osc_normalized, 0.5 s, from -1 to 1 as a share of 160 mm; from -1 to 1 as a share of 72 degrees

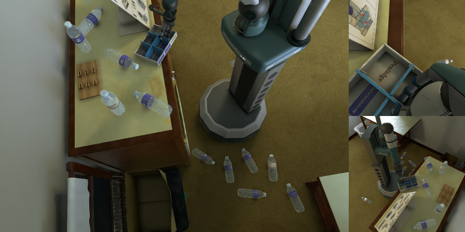R 352 -313 1000, 61 18 -77, -63 -47 -62, 9, tips 23 36 124, 21 60 125, 3 60 124. Base. Camera 613 508 2001, -8 -36 -93, -86 49 -12

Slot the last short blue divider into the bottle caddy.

[-0.002, 0.018, -0.006, 0.010, -0.008, -0.078, 0.85, -0.049, -0.028, 0.005, 0.000, -0.008, -0.007, 0.009, 0.032, 0.009, 0.000, 0.000, 0.000]
